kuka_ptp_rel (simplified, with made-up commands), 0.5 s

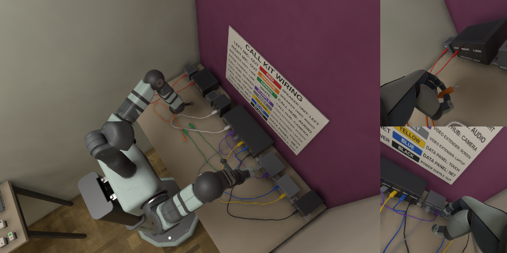R joints 147 8 1 130 6 23 18, 481 -218 209, 9 21 -97, 94 -33 1, 12, tips 12 22 104, 12 57 105, 6 37 62, -8 34 55. L joints 112 17 14 109 50 24 77, 478 347 66, 27 -6 -96, -22 -98 0, 1, tips 14 -28 90, 16 -46 91, 6 -38 53, -8 -36 47. Torso joints 808. Base. Camera 185 -386 1411, 16 39 -91, 83 -55 -9

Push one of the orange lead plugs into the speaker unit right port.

R: GRIP(12.7)
L: PTP_REL {A1 -6.75, A2 3.27, A3 -1.67, A4 -15.99, A5 -2.44, A6 -7.76, A7 -0.55}
L: GRIP(0.0)
